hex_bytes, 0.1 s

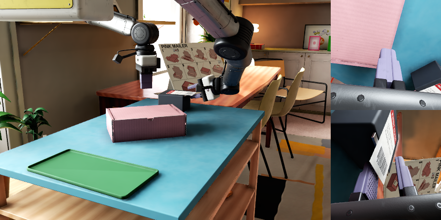R 119 256 1331, -75 30 59, -29 -95 10, 30. L -66 189 1100, 0 100 0, -28 0 96, 0. Base. Camera 341, 0 25 97, 100 0 0

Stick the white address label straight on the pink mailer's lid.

800800800800800800FF6800800800800800800FEA800800800
